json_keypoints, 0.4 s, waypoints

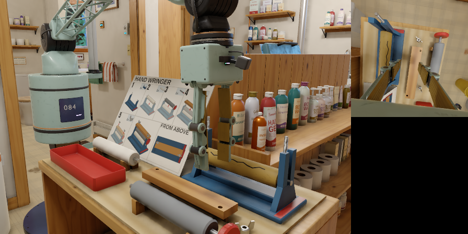R 1128 -103 136, 6 -1 -100, 0 -100 1, 67. Camera 1519 -586 358, -71 67 -21, 68 73 0
{"arm": {"points": [1121.2, -102.5, 255.9, 1128.7, -59.9, 135.8, 1128.3, -146.6, 136.4]}}

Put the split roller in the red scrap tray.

{"arm": {"points": [1124.0, 3.9, 262.0, 1127.8, 47.1, 142.0, 1128.0, -39.7, 142.1]}}
